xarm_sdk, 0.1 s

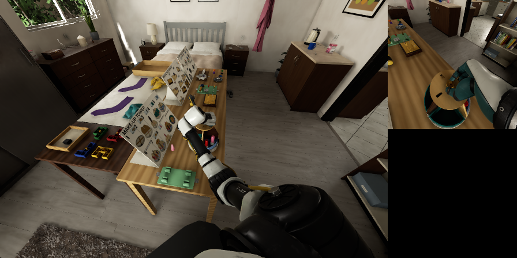R 567 -491 190, 49 -11 -86, -22 -97 0, 9, tips 15 30 124, 16 62 125, 7 46 62, -10 43 55, -22 42 50. Base. Head -34 43. Camera 84 -91 744, 59 -39 -70, -56 -83 -1
arm.set_servo_cartesian([567.1, -490.6, 189.6, -179.7, -30.2, -13.1])
arm.set_gripper_position(75)
arm.move_thumb(15.3, 30.2, 124.0)
arm.move_index(15.5, 61.9, 124.8)
arm.move_middle(6.8, 45.5, 62.5)
arm.move_ring(-10.1, 43.3, 55.4)
arm.move_little(-22.0, 41.9, 50.4)
base.move(0.0, 0.0, 0.0)
head.move(-34.4, 42.9)

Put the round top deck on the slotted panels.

arm.set_servo_cartesian([565.9, -493.0, 187.5, -179.5, -30.3, -14.4])
arm.set_gripper_position(0)
arm.move_thumb(19.9, 64.8, 108.2)
arm.move_index(21.5, 30.0, 109.1)
arm.move_middle(6.7, 45.5, 62.4)
arm.move_ring(-10.3, 43.5, 55.3)
arm.move_little(-21.6, 41.9, 50.4)
